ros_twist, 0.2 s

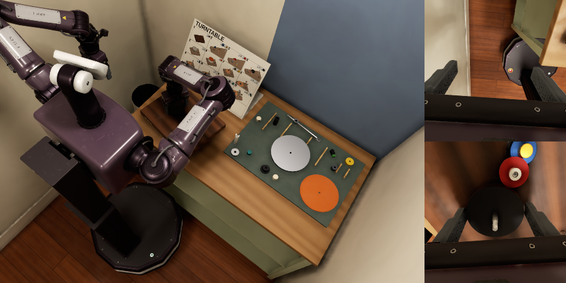R 443 35 77, 0 0 -100, 90 -44 0, 86. L 327 368 191, 0 0 -100, 0 -100 0, 110. Base. Camera -157 -527 1293, 41 24 -88, 60 -80 6

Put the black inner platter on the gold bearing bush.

right_twist: {linear: {x: 0.000, y: 0.000, z: 0.000}, angular: {x: 0.00, y: 0.00, z: 0.00}}
right_gripper: {position: 0.089}
left_twist: {linear: {x: 0.000, y: 0.000, z: 0.000}, angular: {x: 0.00, y: 0.00, z: 0.00}}
left_gripper: {position: 0.110}
cmd_vel: {linear: {x: 0.000, y: 0.000}, angular: {z: 0.00}}
